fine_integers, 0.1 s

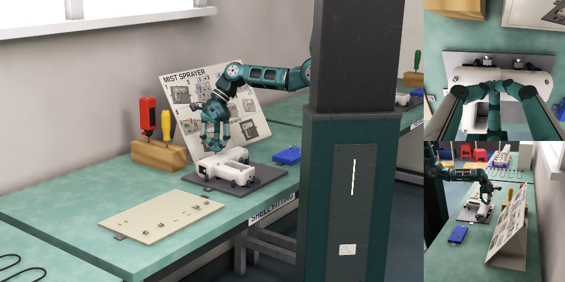R 211 323 89, 0 0 -100, 31 -95 0, 0, tips 0 -7 151, 7 4 152, -7 4 152. Base. Camera -1553 505 674, 95 -9 -30, -10 -100 0
21135,32320,8912,-31022,-4950,40,0,0,-671,15094,701,405,15195,-740,427,15189,0,0,0

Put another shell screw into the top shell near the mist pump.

21026,32236,8704,-31003,-4975,54,0,0,-186,14829,77,91,14877,-128,120,14877,11,0,1
